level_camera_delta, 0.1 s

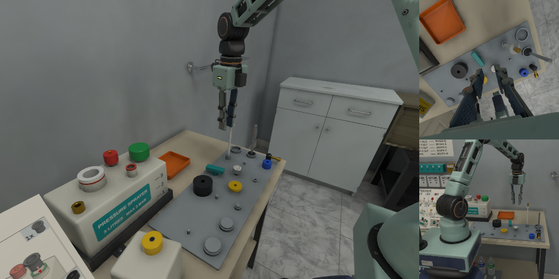R 66 269 627, 1 100 0, 68 -1 74, 28. Base. Camera 1232, 2 47 88, 100 -3 0

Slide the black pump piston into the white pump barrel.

R545504535500499500500 B500500500
